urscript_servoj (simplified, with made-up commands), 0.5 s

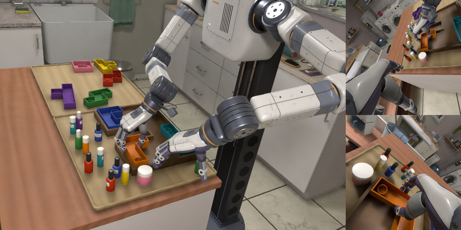R joints 35 -1 -71 84 -3 -84 69, 488 112 59, 1 -2 -100, 100 3 1, 41, tips 16 18 124, 24 74 126, 6 74 125, -10 42 56, -22 41 52. L joints 38 81 -51 95 113 -53 -57, 479 420 198, 0 0 -100, -57 82 0, 96, tips 15 12 123, 21 -106 124, 4 -106 125, -13 -107 122, -28 -104 102. Torso joints 870. Base. Camera 854 953 715, -45 -74 -49, -88 46 12
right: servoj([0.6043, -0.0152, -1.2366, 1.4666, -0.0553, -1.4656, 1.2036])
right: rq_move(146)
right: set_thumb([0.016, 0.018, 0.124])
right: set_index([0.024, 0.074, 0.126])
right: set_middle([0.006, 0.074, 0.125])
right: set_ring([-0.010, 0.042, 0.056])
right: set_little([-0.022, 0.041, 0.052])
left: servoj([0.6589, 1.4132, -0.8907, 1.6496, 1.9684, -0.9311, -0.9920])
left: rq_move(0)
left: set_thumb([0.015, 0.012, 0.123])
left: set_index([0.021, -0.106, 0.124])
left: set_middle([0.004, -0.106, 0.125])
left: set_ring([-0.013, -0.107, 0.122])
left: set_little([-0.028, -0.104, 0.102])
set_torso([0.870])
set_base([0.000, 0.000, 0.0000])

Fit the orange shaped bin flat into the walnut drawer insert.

right: servoj([0.5924, -0.0051, -1.2288, 1.4495, -0.0550, -1.4209, 1.2101])
right: rq_move(185)
right: set_thumb([0.017, 0.047, 0.117])
right: set_index([0.022, 0.059, 0.122])
right: set_middle([0.006, 0.060, 0.121])
right: set_little([-0.021, 0.041, 0.052])
left: servoj([0.6591, 1.4133, -0.8906, 1.6504, 1.9678, -0.9310, -0.9911])
